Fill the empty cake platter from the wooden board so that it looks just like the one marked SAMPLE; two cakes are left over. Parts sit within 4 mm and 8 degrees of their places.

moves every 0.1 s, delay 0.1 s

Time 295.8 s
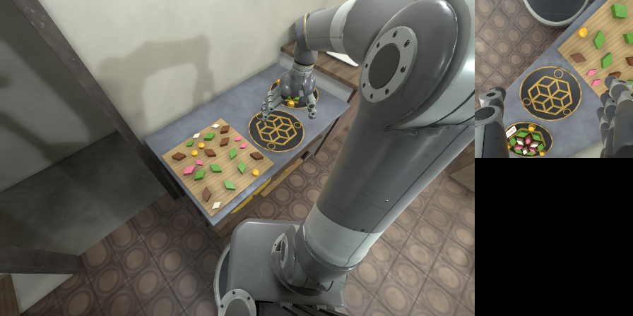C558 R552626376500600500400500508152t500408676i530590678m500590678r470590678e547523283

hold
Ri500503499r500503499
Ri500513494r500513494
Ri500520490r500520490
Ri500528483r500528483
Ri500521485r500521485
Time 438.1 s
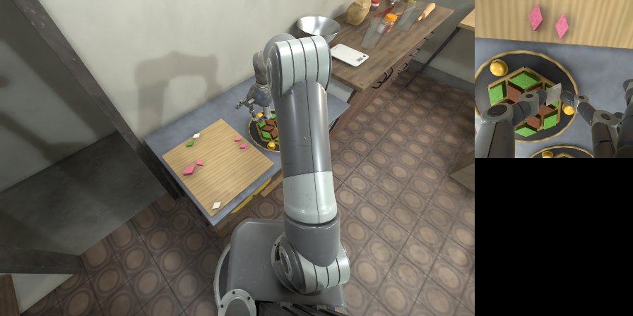C558 R535669413498600501432498574021t500476676i530612666m500521678r470613666e533551326

R534513498
R522515499
R510515499
R502512499
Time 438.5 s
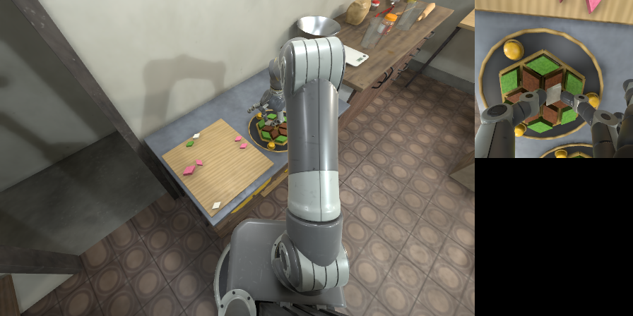C558 R546675412499600501432498574021t500476676i530612666m500521678r470613666e538553329

R500507500
R500504500
hold
hold
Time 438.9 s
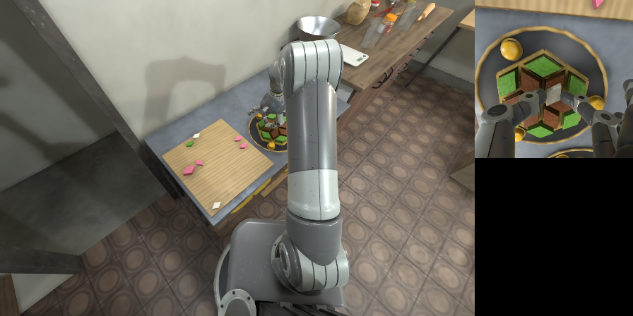C558 R546678412499600501432498574021t500476676i530612666m500521678r470613666e538554329

hold
R500505501
R500510501500501500500
R500510500
R500506500
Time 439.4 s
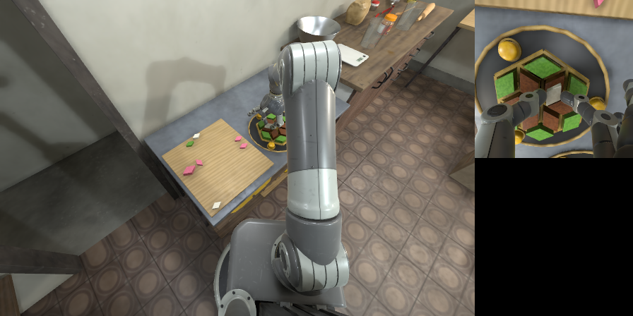C558 R546680412499600501433499574021t500476676i530612666m500521678r470613666e538555331

R500503500
R500501500
hold
hold
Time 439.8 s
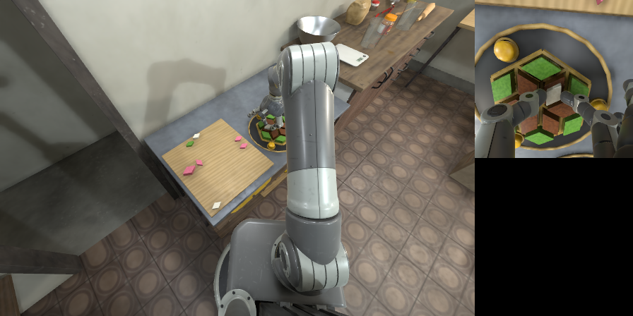C558 R546682412499600501433499574021t500476676i530612666m500521678r470613666e538556331

R500501500
Rt500501500m500499500
R500500500t500499500m500501500
R500498500t500497500m500502500
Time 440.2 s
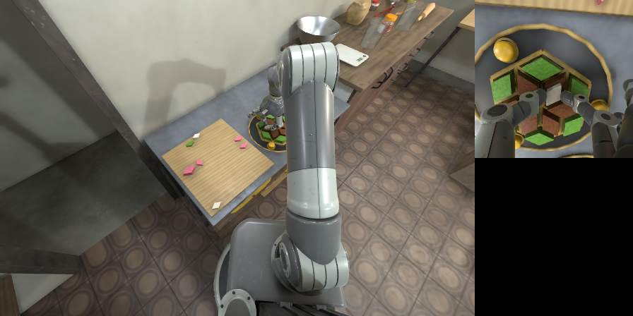C558 R546682412499600501433498574022t500476676i530612666m500521678r470613666e538556331

R500494500m500502500
R500489500
R497481498i500505496m500502500r500505496
R491476496500498500500i500509494r500508494
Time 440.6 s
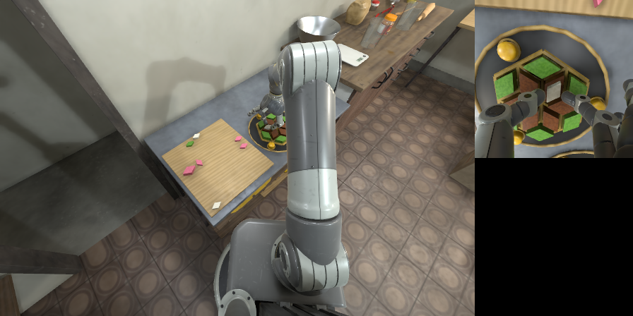C558 R545677412499600501433498574026t500474676i530613666m500523678r470614666e538553329

R476480490500493500500i500509493r500509493
R461487484500487500500i500507495r500507494
R451495480500482500500i500504497
R447501478499479500500r500503498
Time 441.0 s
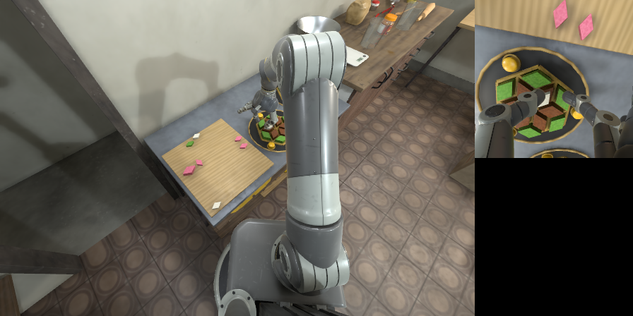C558 R530671406498600502420498560027t500474676i530624658m500524678r470623658e533547323

R451506479499481500500i500501499e482496491
R459508482500484500500
R467508486500488500500
R476507490500492500500i500502498
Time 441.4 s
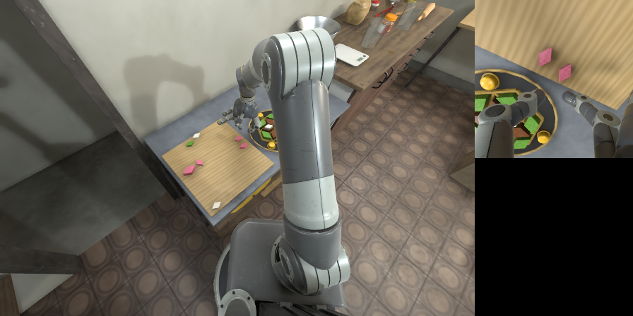C558 R511673398499600501408498538027t500474676i530623659m500524678r470625657e526545320

R485507494500495500500
R491505496i500503497
hold
hold
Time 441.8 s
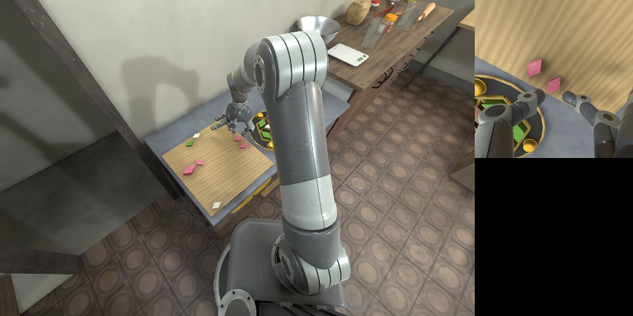C558 R506676396499600501406499534027t500474676i530622659m500524678r470624657e524546320

R500500500
hold
R500501500t500497500m500503500
R500508500500501501500
R500515500500502501500
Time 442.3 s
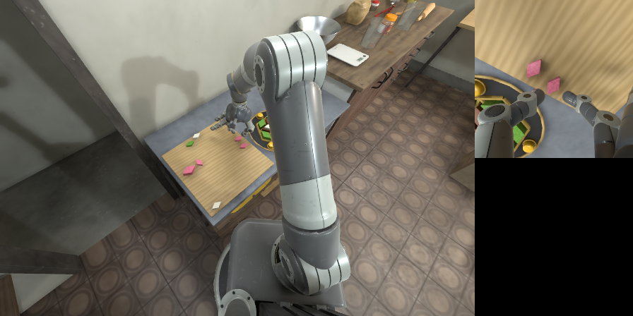C558 R506677397498600501406498535031t500472676i530622659m500526678r470624657e525547321

R500518500500502500500
R500517499
R500513499
R500508500
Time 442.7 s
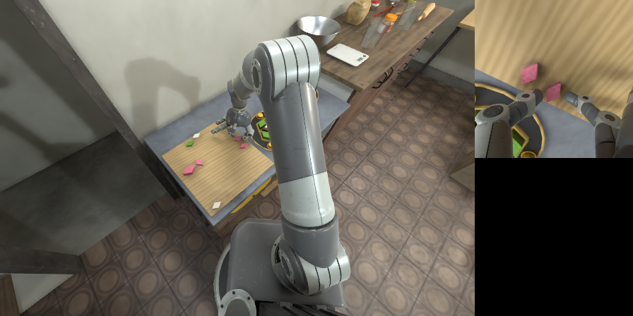C558 R506684396498600501407498537033t500471676i530622659m500527678r470624657e524550324

R500503500
R500501500
hold
hold
Rt500505500i500502498m500495500
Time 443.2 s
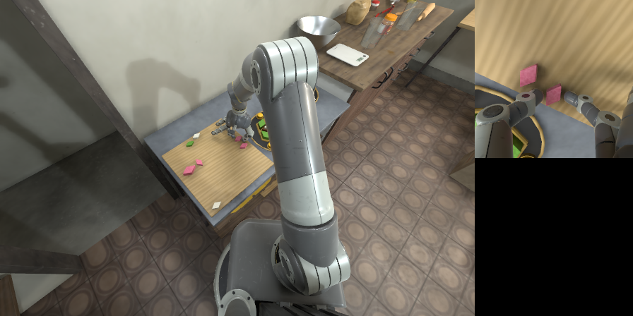C558 R505685396498600501407498537033t500471676i530622659m500527678r470624657e524550324

hold
Rm500495500
Rt500505500i500503497m500495500
Rt500505500m500495500
